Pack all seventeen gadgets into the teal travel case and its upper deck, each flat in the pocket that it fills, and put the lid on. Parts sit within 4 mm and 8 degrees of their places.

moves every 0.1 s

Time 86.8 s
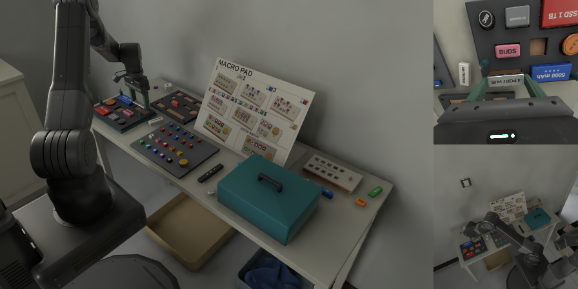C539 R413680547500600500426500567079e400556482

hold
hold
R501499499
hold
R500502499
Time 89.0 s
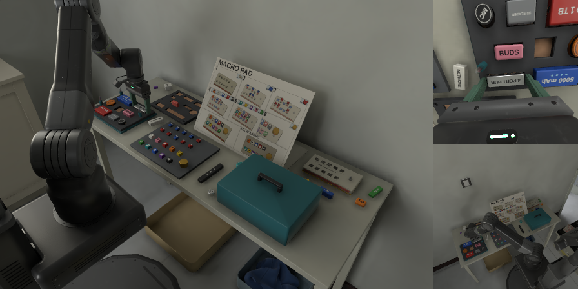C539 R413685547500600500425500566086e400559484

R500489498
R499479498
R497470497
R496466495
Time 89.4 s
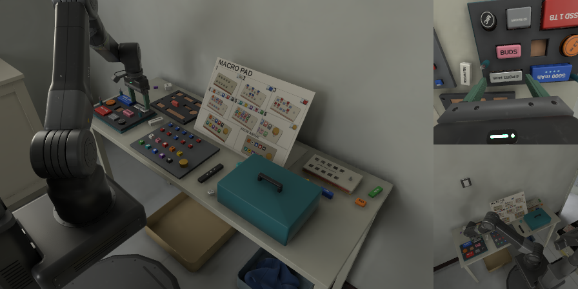C539 R412678546500600500425500566086e400554480

R495468493
R495473493
R495479493
R496487494
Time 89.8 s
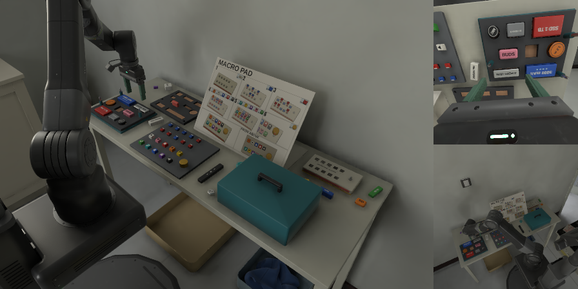C539 R410666543500600500425500566086e399547474

R497496496
hold
hold
hold
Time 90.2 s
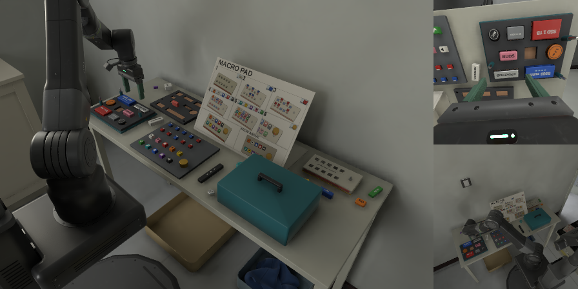C539 R410666543500600500425500566086e398547473

B500501500
B500508500
B501522500
B501538500
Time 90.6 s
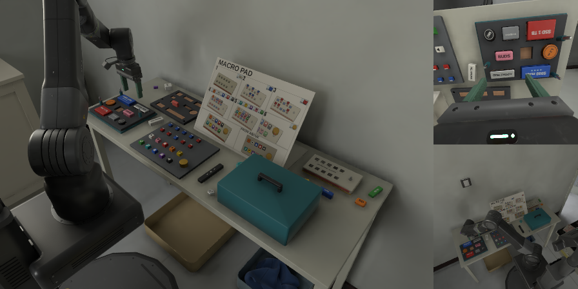C539 R406665547500600500425500566086e396547476

R498501501 B501550500
B502556500
B502557501
B502552501
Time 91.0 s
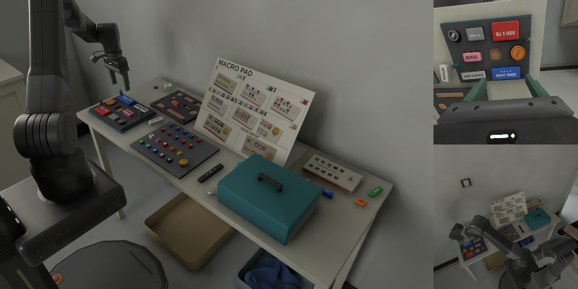C539 R388666564500600500425501566086e380547492

B501543500
B501530500
B500515500
hold
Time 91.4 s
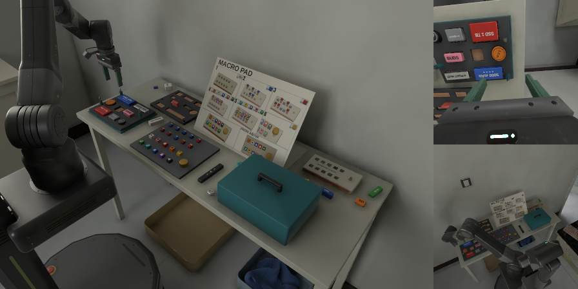C539 R381666571500600500425501566086e370546501

hold
hold
hold
hold
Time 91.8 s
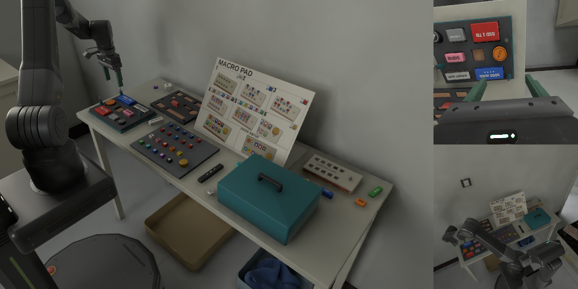C539 R381666571500600500425501566086e370547501

hold
hold
R502500500500503500500
R505500502500506500500
R510501504500511500500
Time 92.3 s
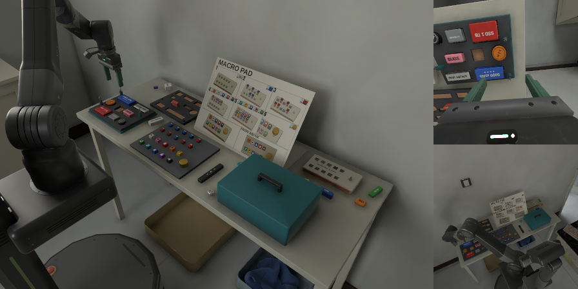C539 R382666572500600500428501569086e370547502

R513502505501514500462
R515503507501517500500
R516502508500519500500
R517502508500519500500
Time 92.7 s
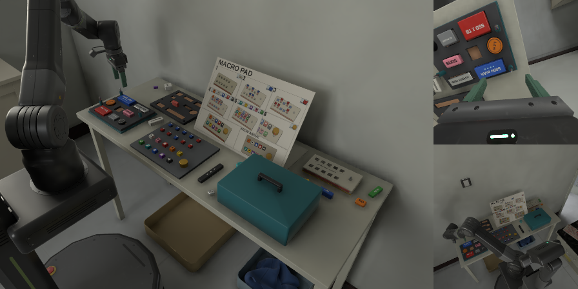C539 R388667575500600500447500585078e374550505

R516503507500519500500
R517503507500519500500
R517503508500519500500
R517502508501519500500
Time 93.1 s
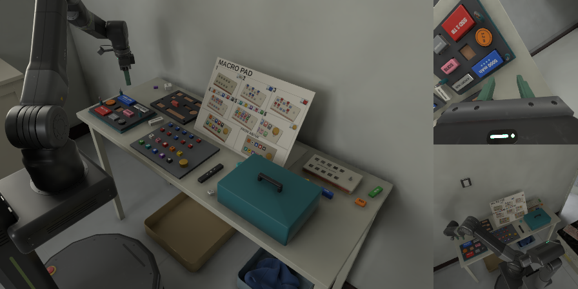C539 R395669579500600499473501596048e378553508

R516502508501519500500
R516502508500519500500
R517502508500519500500
R517503507500519500500
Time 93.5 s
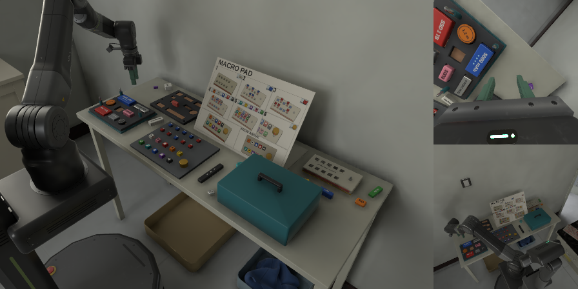C539 R402670583500600500501500600048e381557510

R516503508500519500500
R517503508500519499500
R517503508500519499500
R516502508501519500500
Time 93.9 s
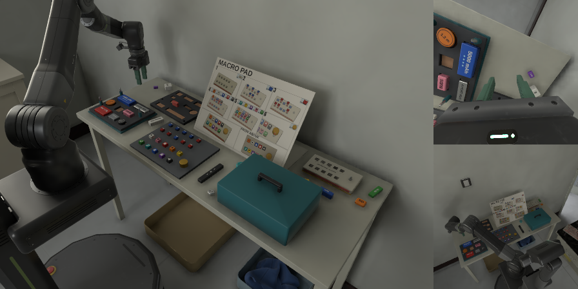C539 R409672587500600499529501596048e385562513

R517502508501519500500
R517502507500519500500
R516503508500519500500
R516503508500519500500
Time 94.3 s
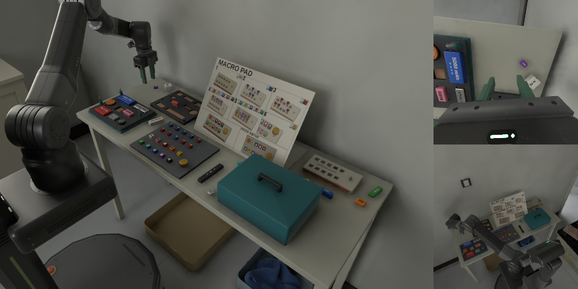C539 R416673591500600500555500584048e389566516

R517502508500519500500
R517503508501519500500
R517503508501519500500
R517503507500519500500
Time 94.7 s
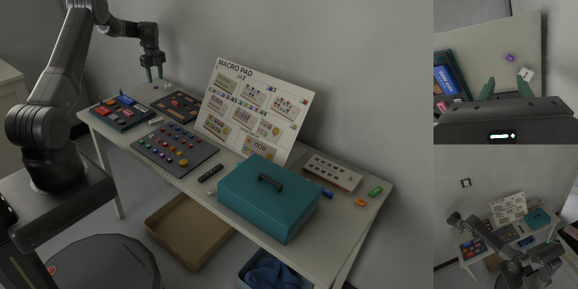C539 R424675594500600500576500565048e393572519

R516502508500519500500
R516503507500519500500
R516503507500518499500
R514504506500516499500
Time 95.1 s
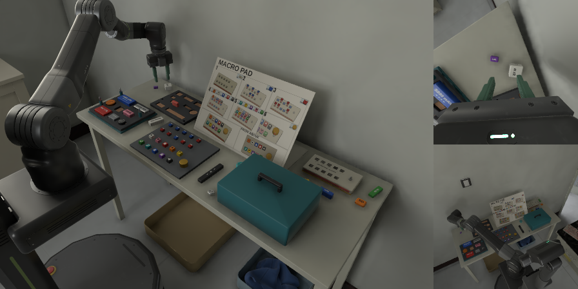C539 R431677598500600499591500541048e397579521

R512504506501513500500
R510506504501511500500
R508506503500509500500
R505506502500506500500
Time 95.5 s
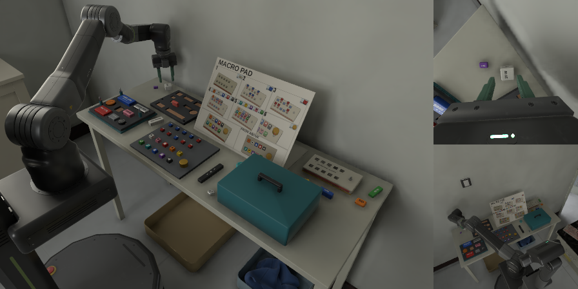C539 R435679601500600500597500525048e399584523

R503505501
hold
hold
hold
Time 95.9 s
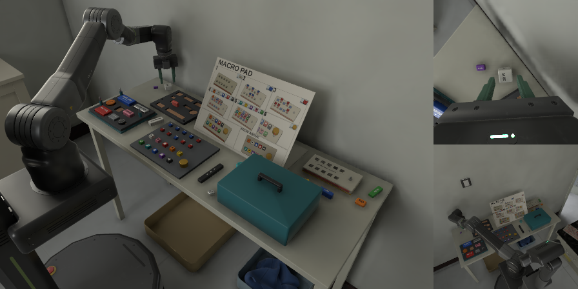C539 R436681601500600500597500522048e400586523

R501505498
R501510498
R501512499
R500509499
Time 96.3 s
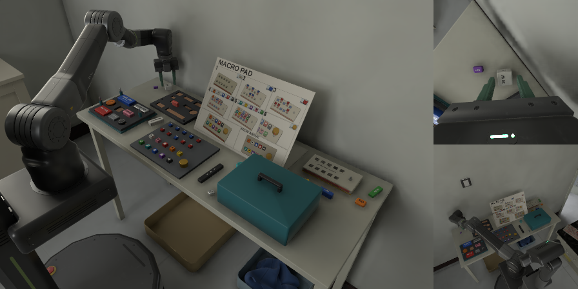C539 R436685601500600500597500522048e400588524

R500506499
R500504499
R500502499
hold
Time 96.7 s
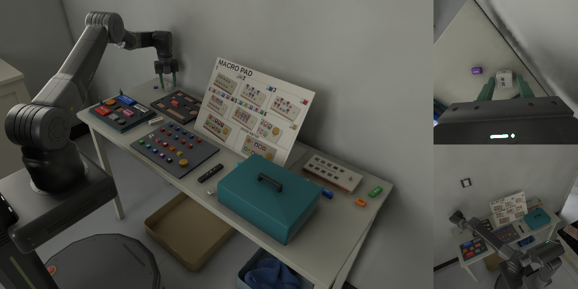C539 R436687601500600500597500522048e400589525

R500499499500500500460
R500499499500500500460
R500500499500500500460
hold
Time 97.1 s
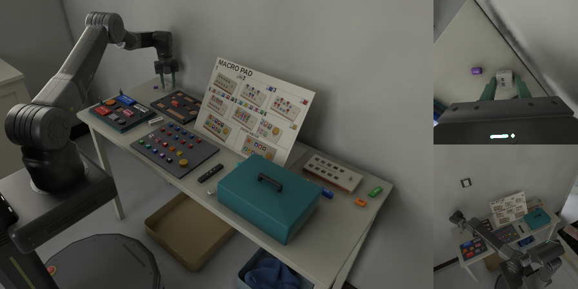C539 R436687601500600500597500522034e400590525

R500499499500500500460
hold
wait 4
R499490498
R497481495501499500500
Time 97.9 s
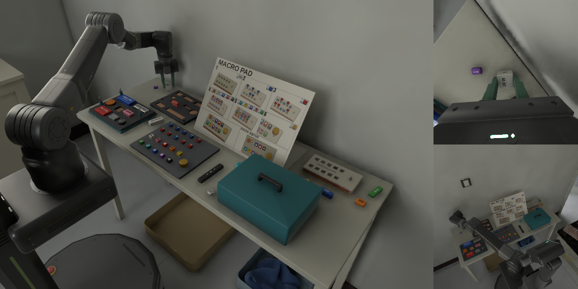C539 R436686601500600499597500522033e400589524

R489474486501495500500
R480474476500492500500
R470479466500489500500
R464487460499487500500
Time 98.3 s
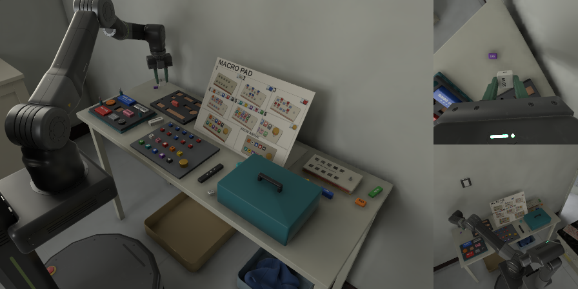C539 R428677592500600501594500533033e396572518

R462493457499486500500
R462497457499486500500
R462498457500486501500
R461498457500486501500
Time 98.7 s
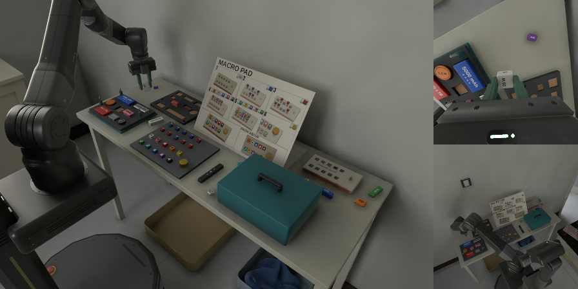C539 R412675574500600500585500552033e387555509

R462499457500487500500
R463500459499487500500
R467500463499488500500
R472501468500489500500
